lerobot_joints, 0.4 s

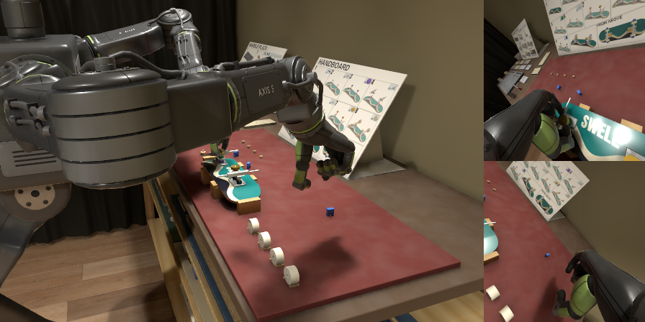R joints 114 73 -113 115 82 -54 25, 472 -296 131, -1 0 -100, 94 35 0, 22, tips 17 21 107, 17 72 108, 7 43 74, -10 40 66, -22 39 60. L joints 105 12 -109 114 80 -102 154, 402 60 78, 1 -1 -100, -59 -81 1, 11, tips 17 -29 106, 17 -66 108, 7 -43 74, -10 -40 66, -21 -39 59. Torso joints 401. Base. Camera 136 -851 425, 31 88 -36, 94 -34 -1
{"right_j1.pos": 114.3, "right_j2.pos": 73.4, "right_j3.pos": -112.6, "right_j4.pos": 115.1, "right_j5.pos": 81.8, "right_j6.pos": -53.5, "right_j7.pos": 25.1, "right_grip.pos": 23, "right_thumb_x.pos": 17.0, "right_thumb_y.pos": 21.3, "right_thumb_z.pos": 106.9, "right_index_x.pos": 16.8, "right_index_y.pos": 72.4, "right_index_z.pos": 108.0, "right_middle_x.pos": 6.6, "right_middle_y.pos": 43.5, "right_middle_z.pos": 74.1, "right_ring_x.pos": -10.1, "right_ring_y.pos": 39.9, "right_ring_z.pos": 65.8, "right_little_x.pos": -21.6, "right_little_y.pos": 38.7, "right_little_z.pos": 59.8, "left_j1.pos": 104.8, "left_j2.pos": 11.5, "left_j3.pos": -109.1, "left_j4.pos": 113.6, "left_j5.pos": 80.4, "left_j6.pos": -102.3, "left_j7.pos": 153.9, "left_grip.pos": 12, "left_thumb_x.pos": 17.2, "left_thumb_y.pos": -28.6, "left_thumb_z.pos": 106.0, "left_index_x.pos": 17.4, "left_index_y.pos": -66.1, "left_index_z.pos": 108.1, "left_middle_x.pos": 6.7, "left_middle_y.pos": -43.4, "left_middle_z.pos": 73.8, "left_ring_x.pos": -10.0, "left_ring_y.pos": -40.1, "left_ring_z.pos": 65.8, "left_little_x.pos": -21.3, "left_little_y.pos": -38.8, "left_little_z.pos": 59.2, "t1.pos": 401.3, "forward.pos": 0.0, "left.pos": 0.0, "turn_left.pos": 0.0}

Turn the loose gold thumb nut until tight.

{"right_j1.pos": 114.3, "right_j2.pos": 73.4, "right_j3.pos": -112.6, "right_j4.pos": 115.1, "right_j5.pos": 81.8, "right_j6.pos": -53.5, "right_j7.pos": 25.2, "right_grip.pos": 23, "right_thumb_x.pos": 16.9, "right_thumb_y.pos": 21.1, "right_thumb_z.pos": 106.9, "right_index_x.pos": 16.8, "right_index_y.pos": 72.4, "right_index_z.pos": 107.9, "right_middle_x.pos": 6.6, "right_middle_y.pos": 43.8, "right_middle_z.pos": 73.3, "right_ring_x.pos": -10.1, "right_ring_y.pos": 39.8, "right_ring_z.pos": 65.9, "right_little_x.pos": -21.4, "right_little_y.pos": 38.8, "right_little_z.pos": 60.0, "left_j1.pos": 107.8, "left_j2.pos": 4.9, "left_j3.pos": -113.6, "left_j4.pos": 100.1, "left_j5.pos": 99.9, "left_j6.pos": -102.8, "left_j7.pos": 171.9, "left_grip.pos": 6, "left_thumb_x.pos": 17.1, "left_thumb_y.pos": -29.7, "left_thumb_z.pos": 105.9, "left_index_x.pos": 17.6, "left_index_y.pos": -62.1, "left_index_z.pos": 107.5, "left_middle_x.pos": 6.7, "left_middle_y.pos": -43.3, "left_middle_z.pos": 73.0, "left_ring_x.pos": -10.1, "left_ring_y.pos": -39.9, "left_ring_z.pos": 65.3, "left_little_x.pos": -21.0, "left_little_y.pos": -38.8, "left_little_z.pos": 59.2, "t1.pos": 401.3, "forward.pos": 0.1, "left.pos": 0.0, "turn_left.pos": 0.0}
